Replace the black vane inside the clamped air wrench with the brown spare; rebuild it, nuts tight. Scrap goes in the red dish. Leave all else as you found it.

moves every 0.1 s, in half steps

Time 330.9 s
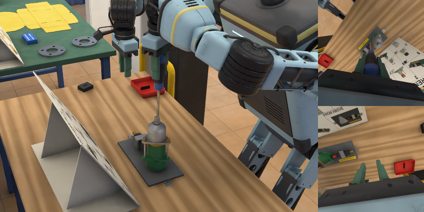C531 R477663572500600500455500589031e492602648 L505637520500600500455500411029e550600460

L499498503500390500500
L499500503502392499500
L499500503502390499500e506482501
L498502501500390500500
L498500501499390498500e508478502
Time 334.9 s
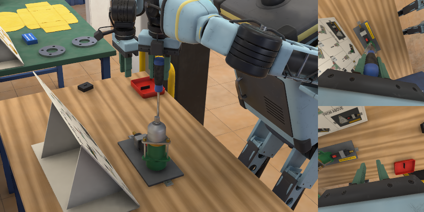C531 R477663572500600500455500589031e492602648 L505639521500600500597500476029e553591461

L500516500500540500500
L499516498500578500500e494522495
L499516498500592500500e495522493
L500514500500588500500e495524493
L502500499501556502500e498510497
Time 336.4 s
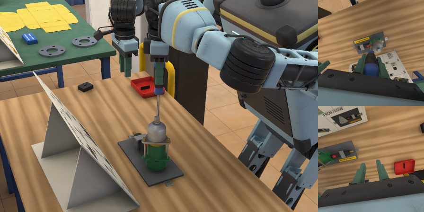C531 R477663572500600500455500589031e492602648 L505641520500600500494500400029e550599459

hold
L500498500501528502500
L500498500501556502500
L500498500501566502500e499506498
L500498500501560502500
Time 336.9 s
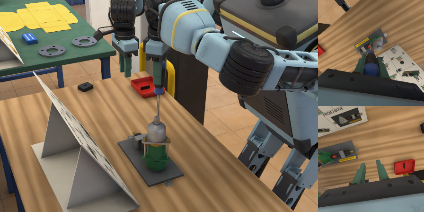C531 R477663572500600500455500589031e492602648 L505641520500600500463500407029e550601459

L500498500503538501500
hold
hold
hold
L501498502503490501500
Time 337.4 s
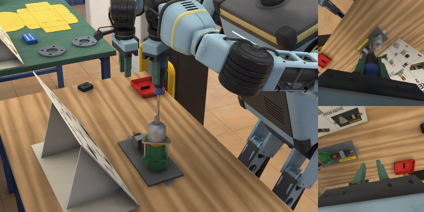C531 R477663572500600500455500589031e492602648 L505641520500600500449500414029e550601459

L501496502503482501500
L501486502503486501500
L500478500503486501500
L499482503502454499500e502482506
L499490503502418499500e503478505
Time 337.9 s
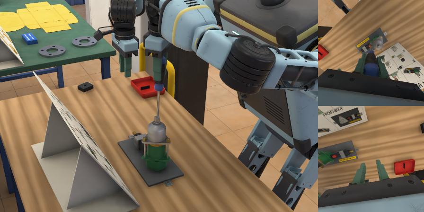C531 R477663572500600500455500589031e492602648 L505638520500600501470501405029e551599460

L499496503500400500500e505478504
L500500500499396498500
L500498500499396498500e507478503
L498504501502396499500
L497500502500396500500e507478503
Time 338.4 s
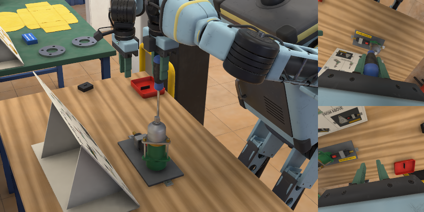C531 R477663572500600500455500589031e492602648 L505638520500600501553500415029e552594460

L498498501500396500500
L498500501500396500500
L498500501502396499500e508478504
L497500499502396499500
L497500499500396500500e511474505
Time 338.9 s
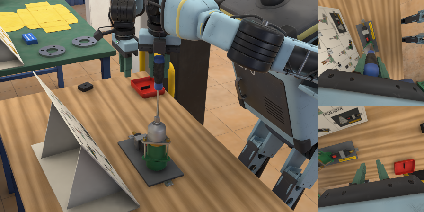C531 R477663572500600500455500589031e492602648 L504638521500600501600500507029e554588461

L499500498500396500500
L499498498502396499500
L499500498502396499500e508476509
L499500498502402499500
L500500500500440500500
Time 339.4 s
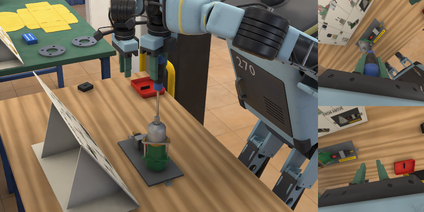C531 R477663572500600500455500589031e492602648 L504638520499600501551500586029e556582463

hold
hold
L500500500500500500500
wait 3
L499500498
L499504498
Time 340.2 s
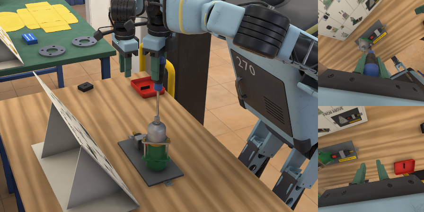C531 R477663572500600500455500589031e492602648 L504638520499600500543500590029e556582463

L500510500499500498500
L502514499499506498500
L501510502500532500500e499506496
L503504501500558500500e497510495
L501500502500572500500
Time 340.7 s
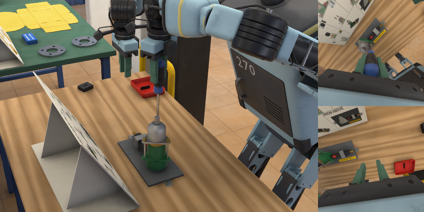C531 R477663572500600500455500589031e492602648 L504641520500600500562500579029e555583463

L500500500500572500500
L500500500500546500500
L500500500500518500500
hold
L500500500500504500500
hold
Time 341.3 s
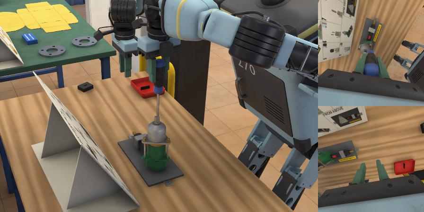C531 R477663572500600500455500589031e492602648 L504641520500600500584500554029e554586462

L500500500500512500500
L500500500500548500500e497506499
L501500502500578500500
L501500502500560500500
hold
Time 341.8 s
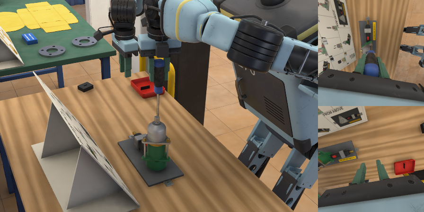C531 R477663572500600500455500589031e492602648 L504641521500600500598500519029e553589461

hold
L500500500
hold
L500500500500492500500
L500498500500484500500
L500488500500486500500
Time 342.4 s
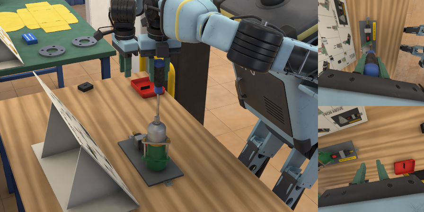C531 R477663572500600500455500589031e492602648 L504641521500600500597500523029e553589461

L500478500500486500500e508480504
L504480502500460500500e509476506
L508488504500430500500e512474504
L518492502500416500500e518472498
L532490497500414500500e525468490
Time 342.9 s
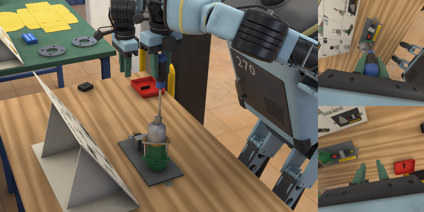C531 R477663572500600500455500589031e492602648 L506637521500600500576500565029e556582462

L542492483500412500500e535464481
L542492469500412500500e543466471
L533496453502412499500e542476466
L518500444502414499500e539482468
L500506447500414500500e530484480
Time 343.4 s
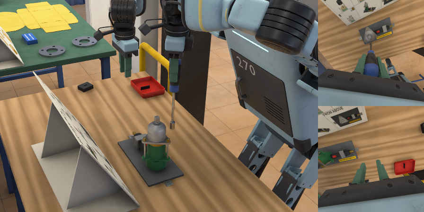C531 R477663572500600500455500589031e492602648 L515636512500600500504500600029e567575455

L487508456500414500500e520484494
L484508472500414500500e509484506
L484506484500414500500e502486513
L491500494500414500500e507478517
L499500498500420500500e505486511
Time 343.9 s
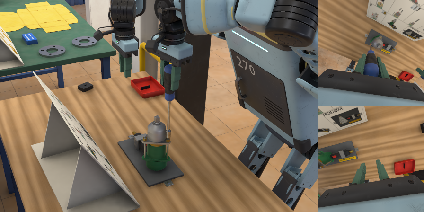C531 R477663572500600500455500589031e492602648 L512638505500600500430500572029e570570456

L502498499500448500500
hold
hold
hold
hold
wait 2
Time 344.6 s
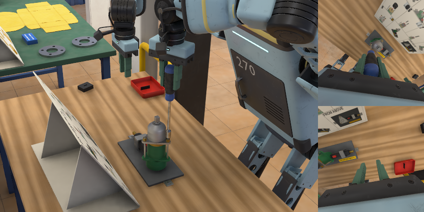C531 R477663572500600500455500589031e492602648 L512638504500600499416501554029e570570456

L498500501500514500500
L498500501500530500500
L498500501501536502500
L500500500501534502500
L501504502500522500500
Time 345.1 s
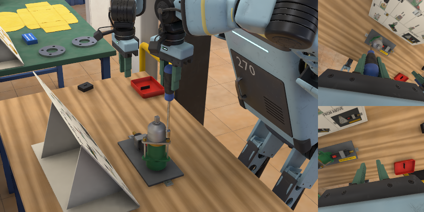C531 R477663572500600500455500589031e492602648 L512638505499600500431499573029e569572454

L501508502
L500512500
L500516500498506501500
L498512501498538501500e493510497
L497512502500574500500e489522491
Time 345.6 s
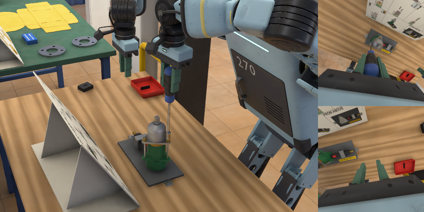C531 R477663572500600500455500589031e492602648 L512639505499600500443500582029e568574454

L497512499500590500500e490528485
L499512498500588500500e491528484
L499512498501556502500
hold
L499512498500504500500
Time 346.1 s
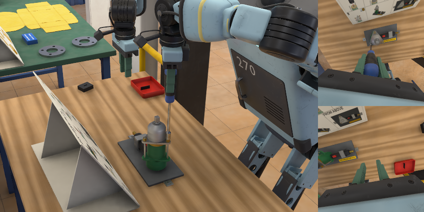C531 R477663572500600500455500589031e492602648 L512639505500600500497500600029e567578451

hold
L500512500500506500500
L500512500500538500500
L500512500500574500500
L500512500500590500500e490526490
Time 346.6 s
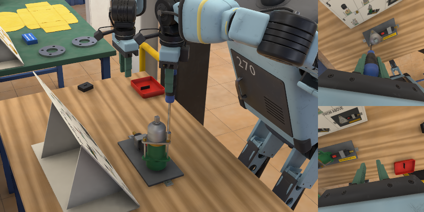C531 R477663572500600500455500589031e492602648 L512639505500600500525500597029e566581450

L498512501500588500500e493522490
L498510501500556500500
L500510500500522500500
hold
hold
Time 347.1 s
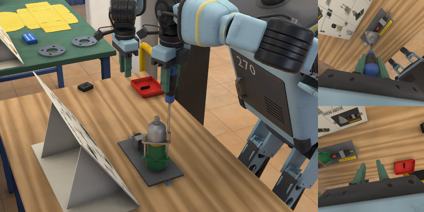C531 R477663572500600500455500589031e492602648 L512639505499600500561500579029e565583449

L500510500500492500500
L500508500500480500500
L500498500500484500500
L499486498500488500500
L499482496500462500500e511480505
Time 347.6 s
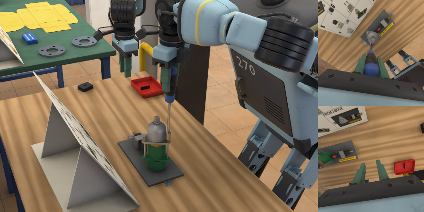C531 R477663572500600500455500589031e492602648 L512638505499600500553500585029e565583449

L499488491500430500500e512476507
L492492481502414499500e514478503
L481490469501410502500e511480505
L467494467500410500500e502486511
L454494476500412500500e489490522
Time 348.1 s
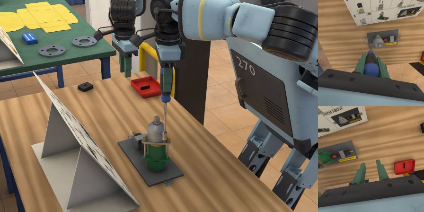C531 R477663572500600500455500589031e492602648 L508636499499600500479500598029e568577451

L445496494500412500500e477490537
L446502510501412502500e470492545
L456508525501412502500e472490548
L471508532501412502500e480486545
L488508528500412500500e487486538
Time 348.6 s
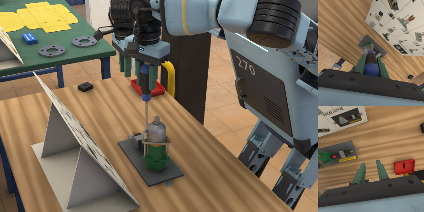C531 R477663572500600500455500589031e492602648 L495637503500600500414500550029e561575463

L497504521500412500500e498482528
L502502511500412500500e502486518
L502500503501418502500e504494502
L502502499502448499500
hold
